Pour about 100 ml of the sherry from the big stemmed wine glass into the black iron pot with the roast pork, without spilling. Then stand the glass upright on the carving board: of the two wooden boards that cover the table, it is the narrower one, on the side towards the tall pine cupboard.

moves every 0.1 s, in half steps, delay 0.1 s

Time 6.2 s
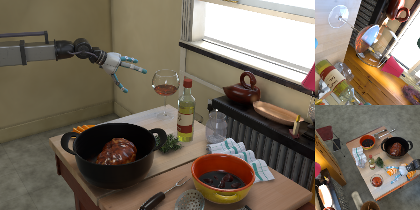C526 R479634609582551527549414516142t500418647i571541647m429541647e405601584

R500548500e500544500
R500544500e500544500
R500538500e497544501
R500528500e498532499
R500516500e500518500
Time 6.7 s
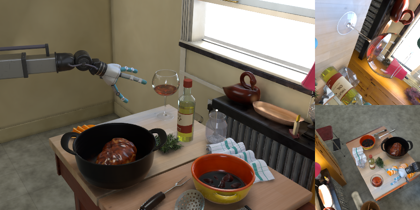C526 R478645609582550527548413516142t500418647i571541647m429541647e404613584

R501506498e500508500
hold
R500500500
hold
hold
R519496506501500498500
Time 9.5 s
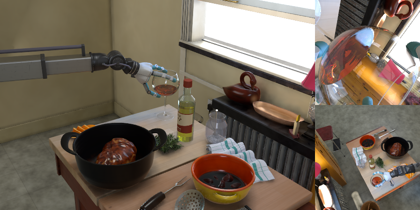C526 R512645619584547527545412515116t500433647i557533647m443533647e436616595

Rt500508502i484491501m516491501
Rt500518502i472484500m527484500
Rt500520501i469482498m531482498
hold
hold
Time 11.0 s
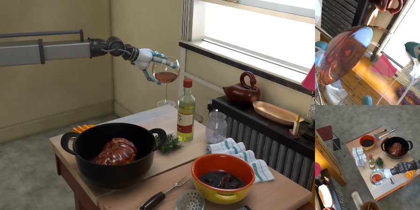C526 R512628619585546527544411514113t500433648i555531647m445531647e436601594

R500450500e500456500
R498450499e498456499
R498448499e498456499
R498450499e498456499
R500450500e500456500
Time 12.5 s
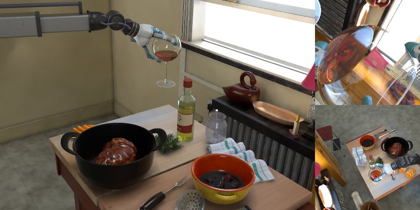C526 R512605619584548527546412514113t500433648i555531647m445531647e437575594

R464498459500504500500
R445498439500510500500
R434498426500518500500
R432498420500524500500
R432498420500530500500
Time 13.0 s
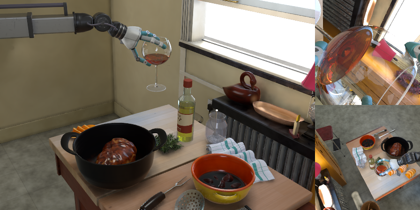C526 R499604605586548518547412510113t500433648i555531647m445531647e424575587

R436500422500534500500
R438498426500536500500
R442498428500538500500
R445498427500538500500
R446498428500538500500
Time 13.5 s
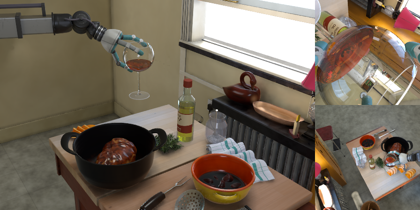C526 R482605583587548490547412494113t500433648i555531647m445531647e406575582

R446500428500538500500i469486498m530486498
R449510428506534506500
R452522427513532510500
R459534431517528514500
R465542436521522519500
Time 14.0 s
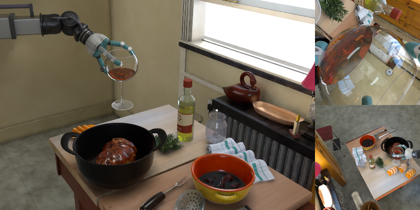C526 R468608563578553467547416474113t500433648i555531647m445531647e396575577

R471548442524516523500
R473548446526512524500
R477546448527510522500
R478544449528508523500
R482540451528504523500
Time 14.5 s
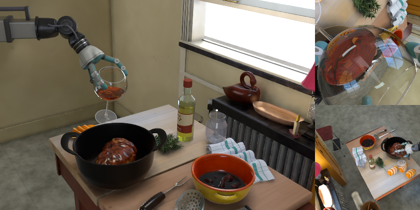C526 R460621548561575473557435449113t500433648i555531647m445531647e397575562

R485536453528502523500
R488532452528502523500t500525499i466481495m534481495
R493528452531500522500
R497522452531500522500
R499516453529500521500
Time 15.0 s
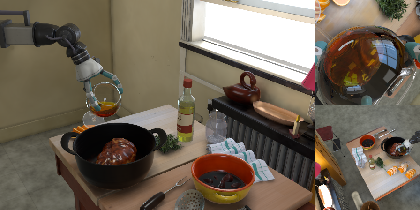C526 R456631535543590496566465434112t500433647i555530647m445530647e404575541

R502512455529500521500
R509508457529500521500
R513504466523500516500
R511500476516500512500
R504500489509500508500
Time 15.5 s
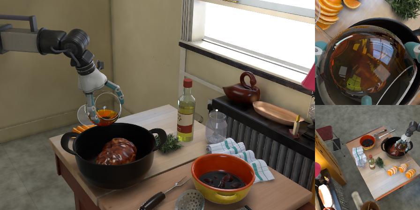C526 R458633525527594519570494429112t500433647i555530647m445530647e415575519

hold
hold
hold
hold
R500500500
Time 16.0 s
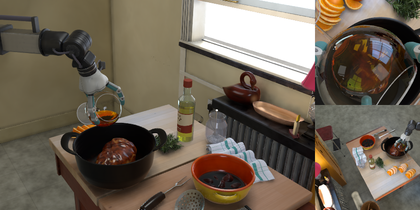C526 R458633524525594522570498429112t500433647i555530647m445530647e418575515

hold
hold
hold
hold
hold
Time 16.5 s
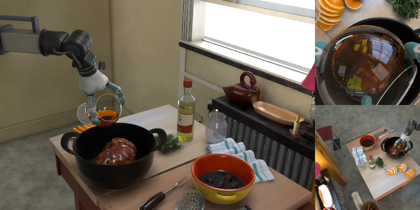C526 R458633524525594522570498429112t500433647i555530647m445530647e418575515

hold
hold
hold
R500500500505500503500
R499498502509502508500
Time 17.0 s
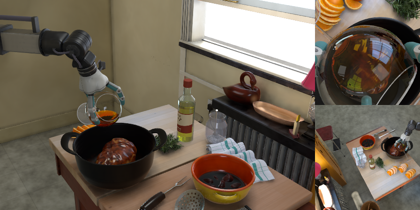C526 R458633524525594522570498429112t500433647i555530647m445530647e418575515

R502496501513502510500
R500496500513500510500
R501496498514500508500
R502494497514500508500
R499494497513500510500
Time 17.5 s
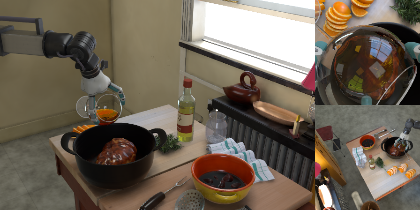C526 R458632524518593533569512429112t500433647i555530647m445530647e422575510

R501492498513500510500
R501492498513500510500
R501492498511500509500
R499492497510500506500
R500490500510500506500
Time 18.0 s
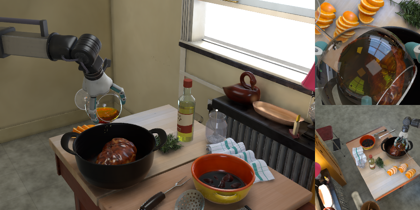C526 R458630524510590543568525431112t500433647i555531647m445530647e427575504

R500492500509500508500
R500492500509500508500
R501492498509500505500
R501492498509500505500
R499492497508500507500
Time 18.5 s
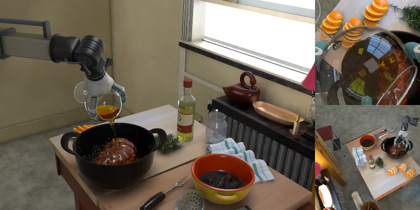C526 R458628524506586551566535434112t500433647i555531647m445530647e430575500

R498492499508500507500
R500492500507500504500
R501492498507500504500
R501492498507500504500
R500492500507500504500
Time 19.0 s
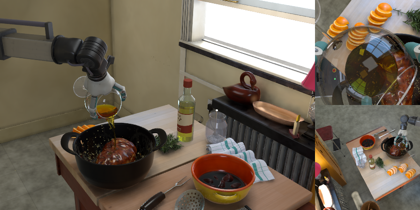C526 R458626524502583556564542436112t500433647i555531647m445530647e433575497

R500492500507500504500
R500492500506500506500
R500494500504500505500
R500494500505500503500
R498492499505500503500
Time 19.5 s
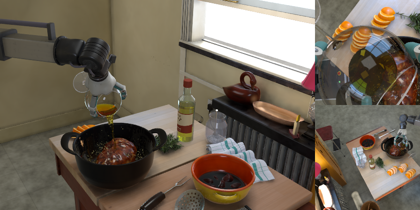C526 R458624524499580560563548438112t500433647i555531647m445530647e435575495

R499492497505500503500
R501494498505500503500i467481495m535483495
R500494500505500503500
R500494500
R500496500503500502500
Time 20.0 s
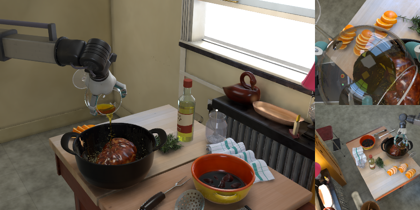C526 R458623524497577564562552440112t500434647i556530647m445531647e436575493

R500502500498500499500
R498512499491500495500t500525500m534481496
R497522501484500488500
R498526503478500483500
R498526503476500482500
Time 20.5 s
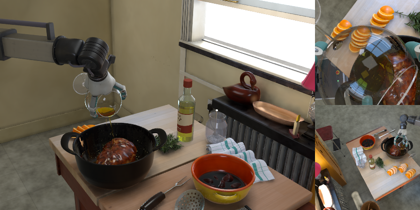C526 R458626524501582557564543436112t500434647i556530647m446531647e434575495

R498524503473500482500
R497522501473500482500
R497518501475500483500i465482496m533481496
R496512502476500482500
R498510503476500482500
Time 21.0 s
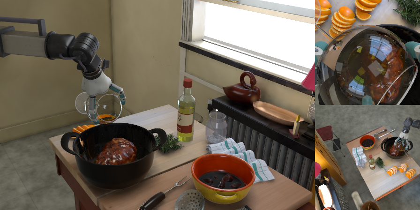C526 R458632524516592535569515429112t500434647i555531647m445531647e425575507

R498506503478500485500
R499502502484500488500
hold
hold
R501500498500500500500
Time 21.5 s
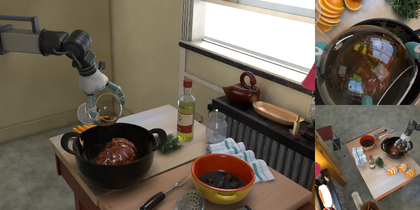C526 R458633524526594521570497428112t500434647i555531647m445531647e418575516

hold
hold
hold
hold
hold
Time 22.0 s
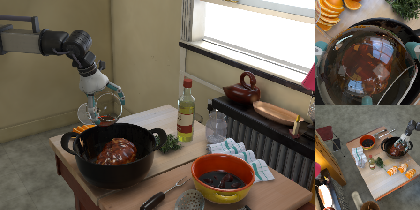C526 R458633524526594521570497428112t500434647i555531647m445531647e418575516

hold
hold
hold
hold
hold
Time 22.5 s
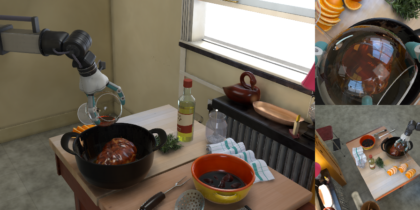C526 R458633524526594521570497428112t500434647i555531647m445531647e418575516

hold
hold
hold
hold
hold
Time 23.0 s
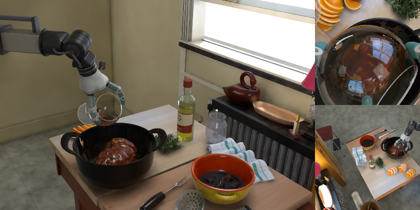C526 R458633524526594521570497428112t500434647i555531647m445531647e418575516

Ri464483496m533480496
hold
hold
hold
hold
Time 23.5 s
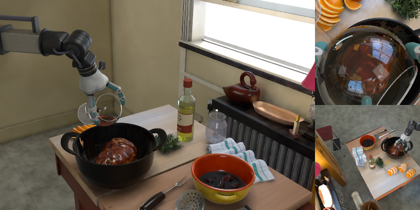C526 R458633524526594521570497428112t500434647i555531647m444530647e418575516

hold
hold
Ri466481496m535481496
hold
hold
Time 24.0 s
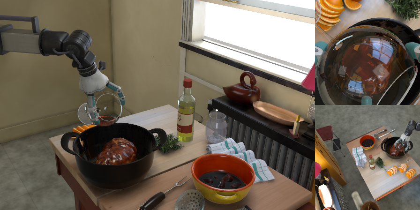C526 R458633524526594521570497428112t500434647i555531647m445530647e418575516

hold
hold
hold
hold
hold
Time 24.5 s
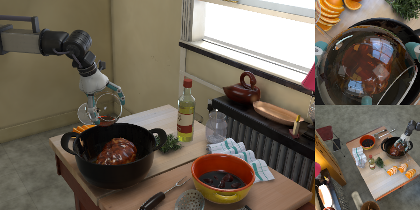C526 R458633524526594521570497428112t500433647i555531647m445530647e418575516

hold
hold
hold
hold
hold
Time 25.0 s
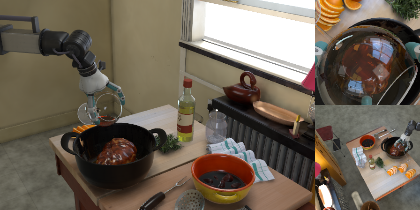C526 R458633524526594521570497428112t500433647i555531647m445530647e418575516

hold
hold
hold
hold
hold
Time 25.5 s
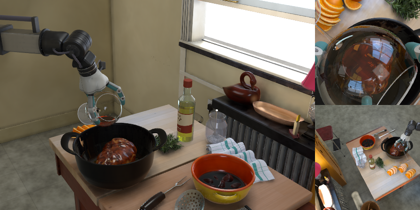C526 R458633524526594521570497428112t500433647i555531647m445530647e418575516

R497500501498500499500
R491500508491500495500
R485500519484500491500
R481496530478500485500
R478492538472500480500
